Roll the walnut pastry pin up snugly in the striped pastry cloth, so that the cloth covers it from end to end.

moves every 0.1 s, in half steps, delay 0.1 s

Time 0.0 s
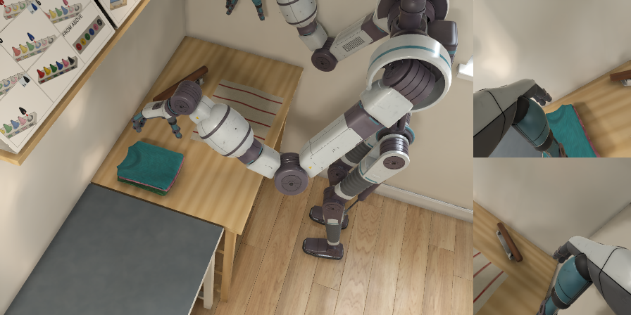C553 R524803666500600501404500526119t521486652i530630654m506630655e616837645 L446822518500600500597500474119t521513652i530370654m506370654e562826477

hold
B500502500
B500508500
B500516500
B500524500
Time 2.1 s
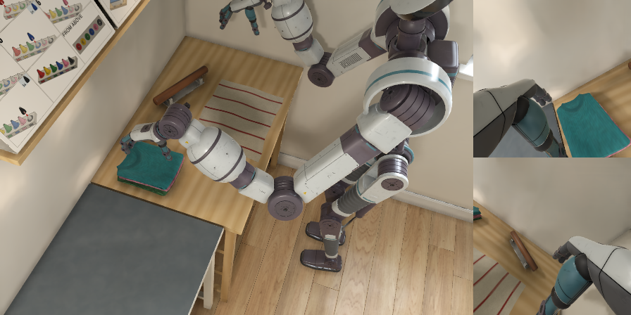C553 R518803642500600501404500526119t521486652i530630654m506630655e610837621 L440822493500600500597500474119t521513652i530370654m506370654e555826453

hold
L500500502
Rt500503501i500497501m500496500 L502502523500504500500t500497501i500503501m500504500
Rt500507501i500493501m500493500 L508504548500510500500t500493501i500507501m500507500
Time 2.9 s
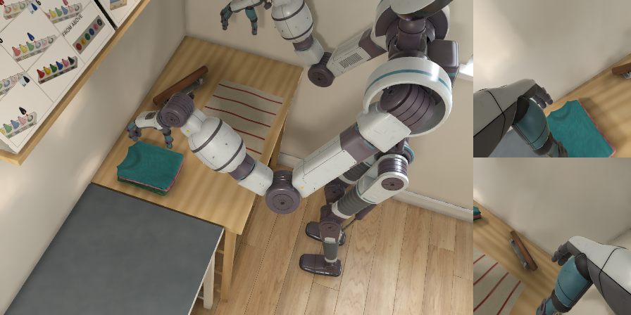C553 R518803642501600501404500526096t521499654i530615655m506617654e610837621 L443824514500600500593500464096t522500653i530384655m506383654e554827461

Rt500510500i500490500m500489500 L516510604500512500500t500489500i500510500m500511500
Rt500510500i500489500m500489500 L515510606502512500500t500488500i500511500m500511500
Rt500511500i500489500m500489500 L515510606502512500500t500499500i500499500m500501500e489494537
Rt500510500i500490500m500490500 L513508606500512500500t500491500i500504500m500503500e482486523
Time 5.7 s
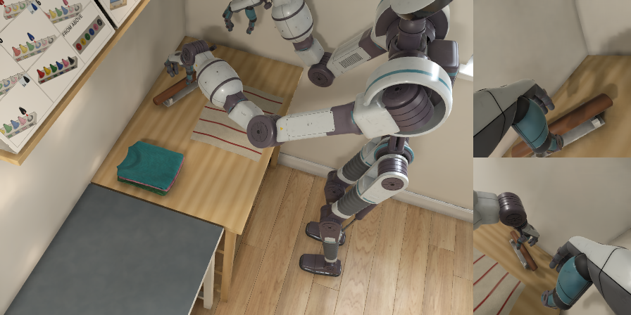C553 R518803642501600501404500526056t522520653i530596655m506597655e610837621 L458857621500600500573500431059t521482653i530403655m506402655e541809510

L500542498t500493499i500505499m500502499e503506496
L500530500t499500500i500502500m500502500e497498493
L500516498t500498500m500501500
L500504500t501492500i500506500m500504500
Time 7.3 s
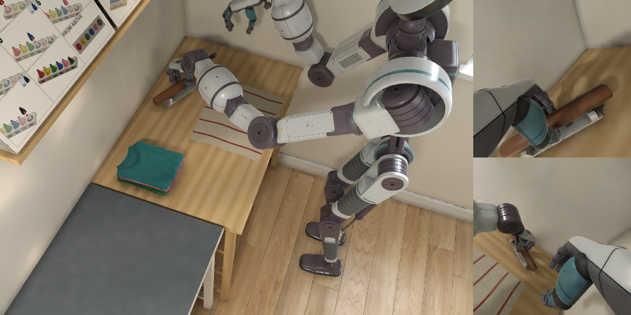C553 R518803642500600501404500526056t522520653i530596655m506597655e610837621 L458865621500600500573500431032t521467652i530416654m506415654e542810509

L507450497
L516438491t504469490
L541444475500498500500
L566458461500494500500
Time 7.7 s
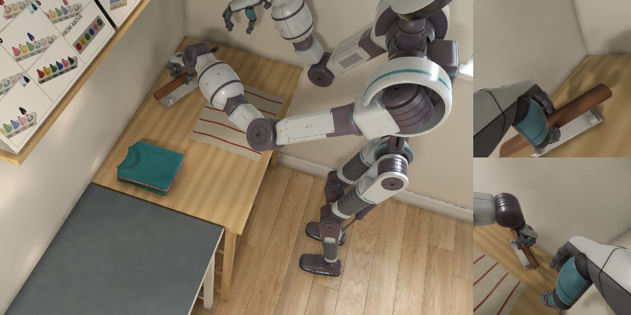C553 R518803642500600501404500526056t522520653i530596655m506597655e610837621 L462853619499600500573500432032t521468653i529416654m506415654e542811504

L584482452500488498500e526550436
L588494451500486498500
L590502451498484498500
L590504451498484498500
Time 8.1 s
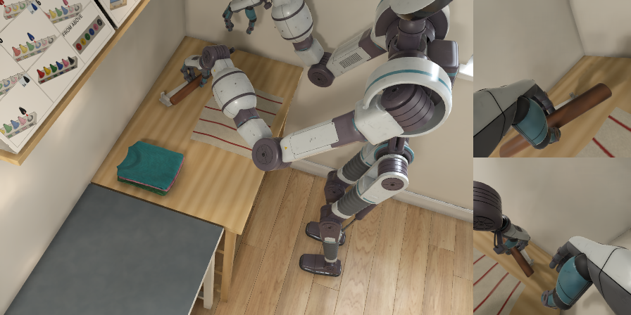C553 R518803642500600501404500526056t522520653i530596655m506597655e610837621 L478851609499600501578501438031t521468653i529416654m506416654e546820493

L590504451498484500500
L590506451498482498500
L592506452498482498500e546538458
L590506451498484498500
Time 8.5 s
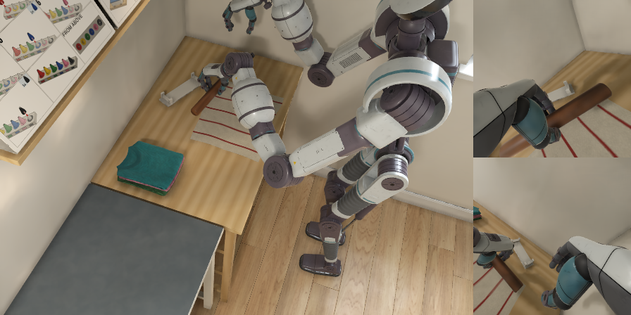C553 R518803642500600501404500526056t522520653i530596655m506597655e610837621 L497851599500600501586501449031t521468653i529416654m506416654e557830483

L590508449498484500500
L588512451498484498500
L581528458498484498500
L565542465496484497500e550528472
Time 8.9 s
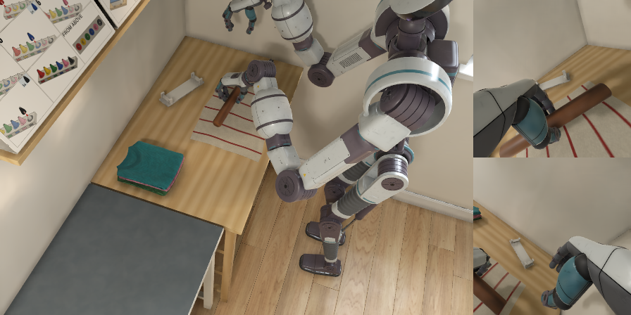C553 R518803642500600501404500526056t522520653i530596655m506597655e610837621 L517854588500600501592501461031t522468653i529416654m506416654e571840472

L540554479e536518478
L516550493498496500500e523510486
L502532498
L502512500
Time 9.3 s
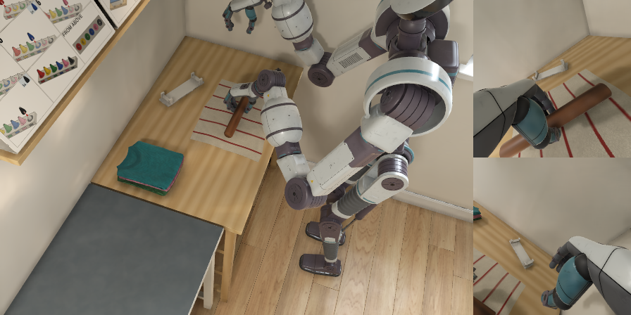C553 R518802642500600501404500526056t522520653i530596655m506597655e610837621 L522863585500600500594500465031t522468653i529416654m506416654e577842469

hold
L500498500
L500502500t502469490
L500512500
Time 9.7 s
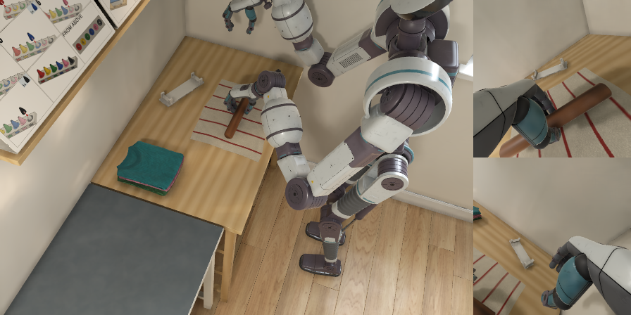C553 R518803642500600501404500526056t522520653i530596655m506597655e610837621 L523864585500600500594500465031t521468653i529416654m506416654e577843469

R500502500 L500524502
R498510498 L500526502
R498518498500502500500 L502520502t502476494i500516496m501507498
R497530495 L502510500t501492498i500506499m500503499
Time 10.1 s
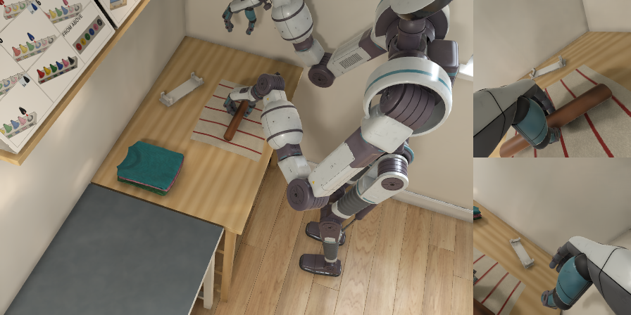C553 R517805642501600501404500527056t522520653i530596655m506597655e611837620 L523869585500600500594500465032t521468653i529416654m506416654e579843468

R495542493500502500500 Lt500501500i500499500m500499500
R494552491500502500500
R492560490500502500500e545518496 Li500499500m500499500
R492568488500502500500e557516512 Lt500500499i500499500m500499500
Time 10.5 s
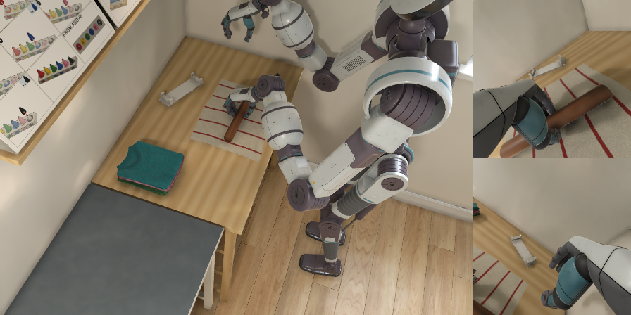C553 R516815640501600501404501528056t522520653i530596655m506597655e618841618 L523869585500600500594500465036t521470653i529415654m506414654e579843468

R492572490500504502500e552518503 L500498500t500502500i500497500m500497500
R490576488 L502480500t500508500i500493500m500494500
R489572484500502502500 L498456500t500511500i500490500m500490500
R489570482500502500500 L485434493t500508500i501492500m500493500e470484507
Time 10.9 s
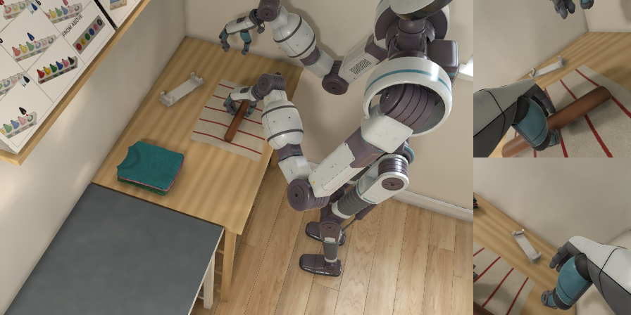C553 R514831638500600500405500530056t522520653i530596655m506597655e627845616 L523865585500600500594500465048t521476653i529408654m506408654e578843469

R489572480500502500500 L468430484
R488572477e534514482 L443448469m500499500
R488572476500502502500e539506507 L422476457
R489570474e535506506 L411492453
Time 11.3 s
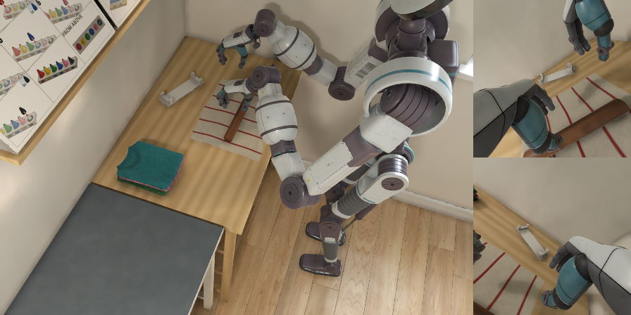C553 R511846633501600500405501532056t522520653i530596655m506597655e634848613 L512854579500600500594500465056t521480653i530404654m506404654e570839467

R489566472500504500500e525508486 L409496453
R487564469 L411510451
R487558469500502502500 L416520456
R489552472500502502500e517504495 L441544469
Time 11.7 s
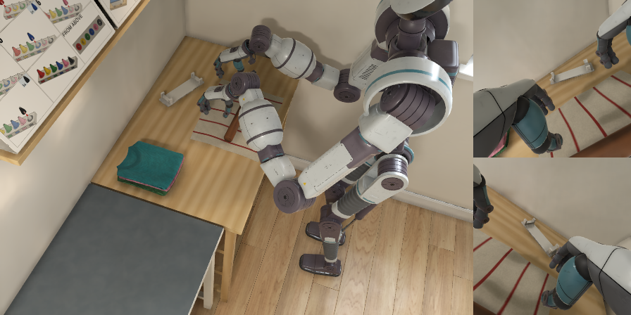C553 R509859628501600500406501533056t522520653i530596655m506597655e637849610 L495855570500600500594500465056t521480653i530404654m505404654e565835462

R490542474e515498519 L468562484
R495532485500502500500e509498516 L489560494
R498524487 L498546500
R497510491500502502500 L500522500
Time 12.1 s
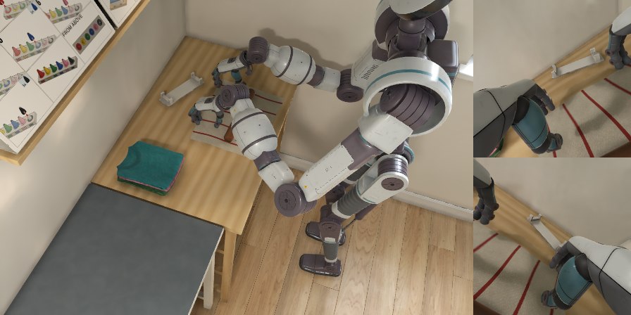C553 R508867623501600500406501535056t522520653i530596655m506597655e640849611 L488867567501600500594499465056t521480653i530404654m505404654e566835458

R499504496 L502510498
hold
hold
hold
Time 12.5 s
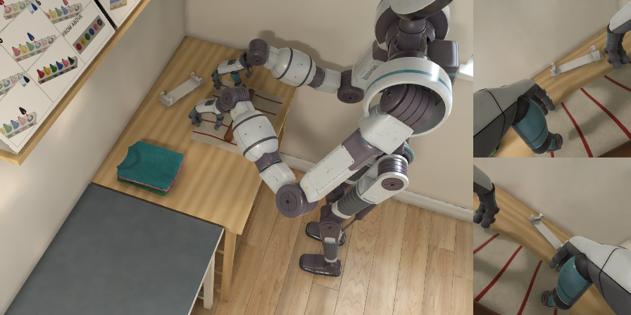C553 R507868622500600500406500535056t522520653i530596655m506597655e641850610 L489869567500600500594500465056t521480653i530404654m505404654e567836458

hold
R500506500 L500504500
R500516498 L500514498
R500520498 L500520498
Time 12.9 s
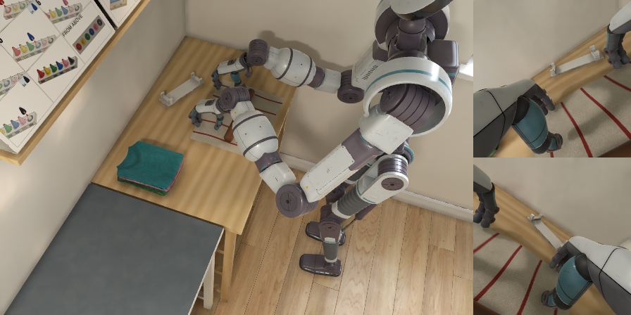C553 R507869622500600500406500535056t522520653i530596655m506597655e641850610 L489869567500600500594500465056t521480653i530404654m505404654e567836458

R498514500 L500514500
R498506500 L498506502
R500506500 L500508500
R500506500 L500508500
